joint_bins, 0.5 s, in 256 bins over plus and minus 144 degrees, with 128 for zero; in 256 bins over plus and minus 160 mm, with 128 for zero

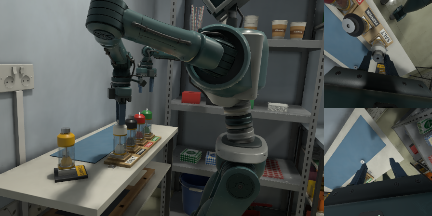R joints 98 64 -95 93 -86 92 -121, 474 -366 207, 0 0 -100, -49 -87 0, 65. L joints 110 41 -117 121 -84 71 114, 376 149 156, 1 0 -100, -62 78 0, 36. Torso joints 461. Base. Camera -21 978 369, 28 -94 -18, -96 -29 5

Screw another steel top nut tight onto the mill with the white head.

128 128 128 128 128 128 128 150 128 128 128 128 128 128 146 83 128 128 128 128
